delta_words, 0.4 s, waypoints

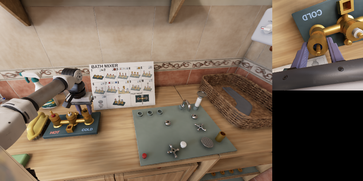R -274 483 443, 0 100 0, -100 0 -2, 41. Base. Head 28 37. Camera 1473, 0 61 80, 100 0 0

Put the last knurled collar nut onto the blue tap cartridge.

R down 11 away 2 close 10 B500500500 E500500
